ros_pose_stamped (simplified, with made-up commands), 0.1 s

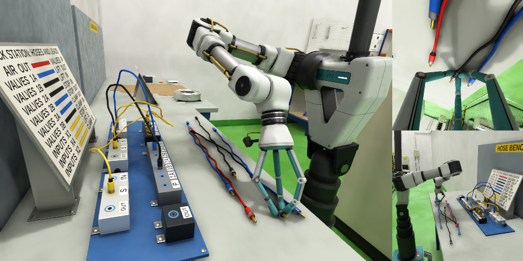R 351 193 13, 5 48 -88, -100 9 0, 8, tips 0 -16 199, 5 6 196, -6 5 197. Base. Camera 682 523 354, -29 -89 -35, -96 29 6
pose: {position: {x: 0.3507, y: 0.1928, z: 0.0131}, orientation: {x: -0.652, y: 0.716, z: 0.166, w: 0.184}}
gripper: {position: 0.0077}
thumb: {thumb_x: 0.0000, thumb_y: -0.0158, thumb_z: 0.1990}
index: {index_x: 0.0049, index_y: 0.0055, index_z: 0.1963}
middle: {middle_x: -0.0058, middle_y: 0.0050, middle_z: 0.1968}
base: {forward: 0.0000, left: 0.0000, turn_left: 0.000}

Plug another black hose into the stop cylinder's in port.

pose: {position: {x: 0.3492, y: 0.1926, z: 0.0157}, orientation: {x: -0.631, y: 0.694, z: 0.235, w: 0.256}}
gripper: {position: 0.0000}
thumb: {thumb_x: 0.0000, thumb_y: 0.0016, thumb_z: 0.1931}
index: {index_x: 0.0029, index_y: -0.0074, index_z: 0.1933}
middle: {middle_x: -0.0011, middle_y: -0.0078, middle_z: 0.1925}
